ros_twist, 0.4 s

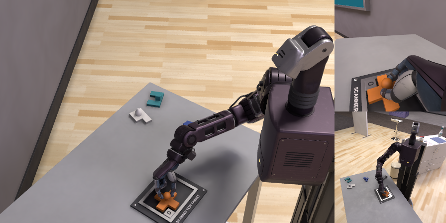R 383 -56 54, -20 55 -81, 94 34 1, 12, tips 12 22 104, 13 54 105, 5 38 52, -9 36 47, -18 35 43. Base. Camera 280 820 1282, 8 -72 -69, -99 -10 -1

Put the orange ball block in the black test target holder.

twist: {linear: {x: -0.004, y: 0.011, z: -0.014}, angular: {x: 0.00, y: 0.00, z: 0.00}}
gripper: {position: 0.000}
thumb: {thumb_x: 0.000, thumb_y: 0.000, thumb_z: 0.000}
index: {index_x: 0.000, index_y: 0.000, index_z: 0.000}
middle: {middle_x: 0.000, middle_y: 0.000, middle_z: 0.000}
ring: {ring_x: 0.000, ring_y: 0.000, ring_z: 0.000}
little: {little_x: 0.000, little_y: 0.000, little_z: 0.000}
cmd_vel: {linear: {x: 0.000, y: 0.000}, angular: {z: 0.000}}
